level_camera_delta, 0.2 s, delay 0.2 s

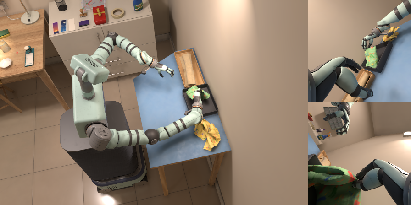R 158 1501 987, 36 53 76, -11 -79 60, 0, tips 12 29 106, 17 43 106, 3 41 106. L -44 1484 1112, 33 94 -8, -91 34 23, 58, tips 13 -4 104, 18 -74 105, 3 -74 105. Base. Camera 1616, -7 85 52, 100 9 0

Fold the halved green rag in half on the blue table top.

R500476501503500500500t501515495i499491497m501495497 L500500500500500500499t499500500i500500500m500500500 B500500500
